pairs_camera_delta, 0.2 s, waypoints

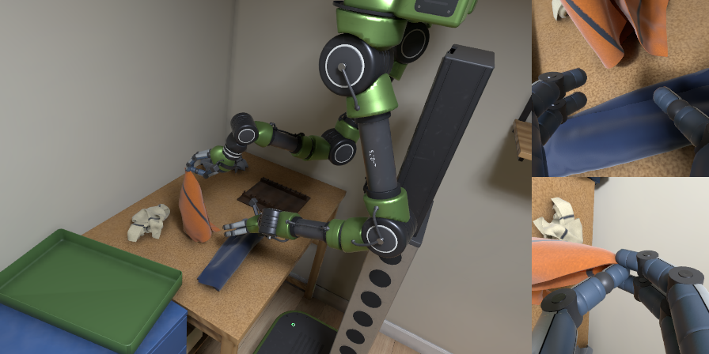R -240 -28 1153, -91 25 33, -38 -83 -41, 0, tips 0 0 144, 12 4 146, -12 1 146. L -108 177 1227, -76 22 61, 61 -8 79, 60, tips 0 39 146, 12 -37 146, -12 -38 146. Base. Camera 939, 13 -84 -52

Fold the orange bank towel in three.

R: position x=+0 y=+0 z=+0 grip=+1 thumb thumb_x=+0 thumb_y=+20 thumb_z=-13 index index_x=+0 index_y=-16 index_z=-8 middle middle_x=+0 middle_y=-17 middle_z=-10 | L: position x=+2 y=-4 z=+8 rotation rx=-2.2 ry=+1.4 rz=+0.1 grip=-24 thumb thumb_x=+0 thumb_y=-13 thumb_z=+0 index index_x=+0 index_y=+12 index_z=+0 middle middle_x=+0 middle_y=+12 middle_z=+0
